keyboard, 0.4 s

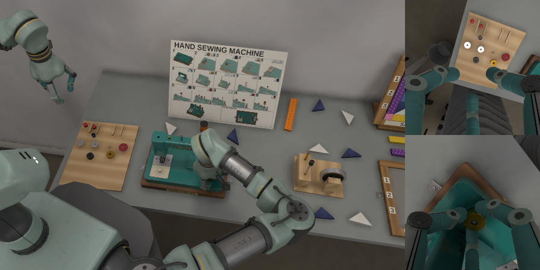R 32 974 492, 5 99 10, -100 5 -7, 21, tips 0 -16 143, 20 1 145, -18 10 145. L -431 761 674, 0 100 1, 75 0 66, 41, tips 0 29 147, 24 -14 146, -25 -14 146. Base. Camera 1047, 1 83 56, 100 -1 0

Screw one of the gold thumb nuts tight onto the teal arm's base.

R> i1 q2 z3 thumb -1 -23 13 index 47 -2 29 middle -33 26 27
